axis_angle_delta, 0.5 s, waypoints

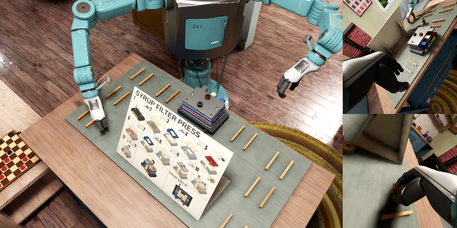R 563 -496 31, 0 0 -100, 98 18 0, 24, tips 15 27 124, 24 66 125, 6 65 125. L 620 219 210, 0 0 -100, -41 91 0, 34, tips 15 -22 124, 21 -71 125, 4 -71 125. Base. Camera 1297 -248 1012, -61 3 -79, 10 99 -3

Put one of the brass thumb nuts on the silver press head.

right position: -5.7 11.5 8.7; rotation: -0.01 0.01 1.00 19.8; gripper: 0.9; thumb: 0.1 1.2 -0.3; index: -0.1 -0.6 -0.1; middle: 0.0 -0.5 -0.2
left position: 0.0 0.0 0.0; gripper: 3.4; thumb: 0.0 0.0 0.0; index: 0.0 0.0 0.0; middle: 0.0 0.0 0.0
